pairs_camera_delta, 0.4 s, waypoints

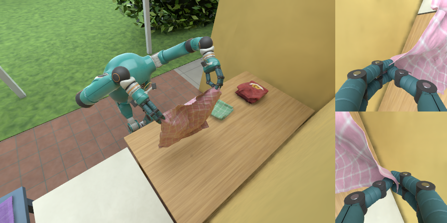R -32 29 657, 66 74 11, 10 6 -99, 0, tips 0 -6 146, 12 4 147, -12 7 148. L 247 -123 793, 22 97 -9, -65 21 73, 0, tips 0 3 145, 12 -3 147, -12 -3 147. Base. Camera 1763, 2 -65 -76

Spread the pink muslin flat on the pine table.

R: position x=+1 y=+2 z=+0 rotation rx=+0.1 ry=-0.1 rz=+0.0 thumb thumb_x=+0 thumb_y=+22 thumb_z=-13 index index_x=+0 index_y=-17 index_z=-9 middle middle_x=+0 middle_y=-19 middle_z=-9 | L: position x=+1 y=+2 z=-1 rotation rx=-0.1 ry=-0.1 rz=+0.0 thumb thumb_x=+0 thumb_y=-19 thumb_z=-11 index index_x=+0 index_y=+17 index_z=-8 middle middle_x=+0 middle_y=+17 middle_z=-8 | base forward=+105 left=-7 turn_left=+0.1
